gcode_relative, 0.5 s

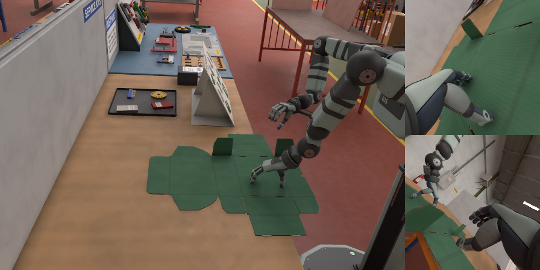R 420 -219 100, 56 54 -64, 51 38 77, 48, tips 13 9 104, 18 69 106, 3 70 105, -10 71 102. L 504 58 13, 3 -1 -100, -94 35 -3, 81, tips 13 8 103, 18 -89 104, 4 -90 105, -11 -90 102. Base. Camera 829 1033 747, -8 -87 -49, -100 5 7

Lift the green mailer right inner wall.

T1 G91 G1 X24.3 Y-38.1 Z-73.8 A2.2 B1.1 C-1.7 S48.0
T2 G91 G1 X0.1 Y-0.5 Z0.0
T2 M100 (middle) 0.3 0.5 -1.1
